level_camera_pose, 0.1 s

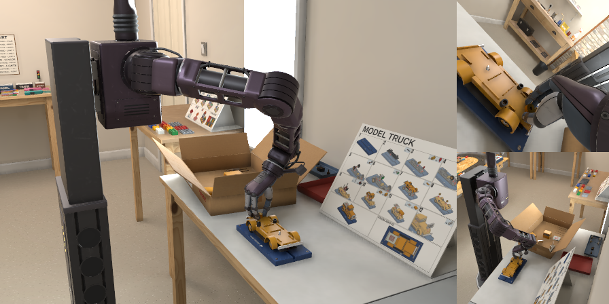R 80 519 1169, 0 100 0, -85 0 -52, 14, tips 13 23 104, 20 49 106, 5 51 106, -8 34 56, -18 33 50. Base. Camera 575, 0 28 96, 100 1 0
R520630542500600500415500448014t500500500i500500500m500500500r500500500l500500500 B500500500

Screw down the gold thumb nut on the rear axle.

R520630542500600500401500483009t500506499i500498499m500497499r500500499
